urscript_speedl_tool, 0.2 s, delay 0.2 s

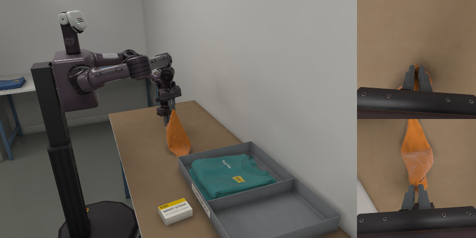R -64 589 1498, 6 98 18, -96 10 -26, 8. L -112 770 1677, 0 100 0, 82 0 57, 8. Base. Camera 1645, -2 40 92, 100 5 0

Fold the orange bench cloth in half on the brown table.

speedl(in_tool([-0.002, 0.021, -0.049, 0.04, -0.11, 0.12]), a=5) # right
rq_move(246) # right
speedl(in_tool([0.059, -0.010, -0.118, 0.03, -0.02, -0.08]), a=5) # left
rq_move(237) # left
set_base([0.000, 0.000, 0.00])
